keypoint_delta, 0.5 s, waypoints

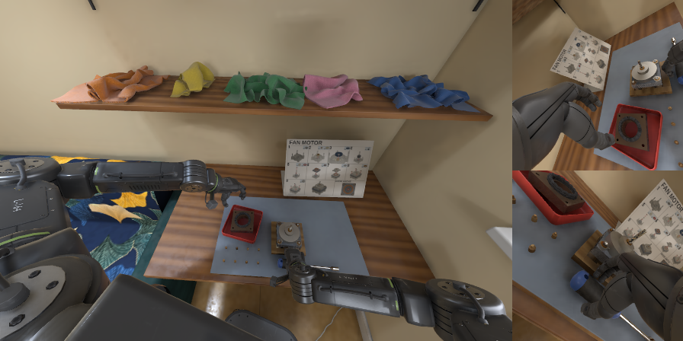R 121 707 202, 0 100 0, 7 0 100, 46, tips 13 10 104, 20 69 105, 5 68 105, -8 34 55, -18 33 50. L -78 508 350, 0 100 -1, -81 0 -58, 49, tips 13 -8 104, 20 -70 106, 5 -70 105, -8 -34 55, -18 -33 50. Base. Camera 753, 0 71 70, 100 0 0

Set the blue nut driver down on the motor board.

R497434493501501505500501496t500500500i501499500m500500500r500500501l500500500 L500500500496499497504500502i500500500m500500500r500500500l500500500 B500500500
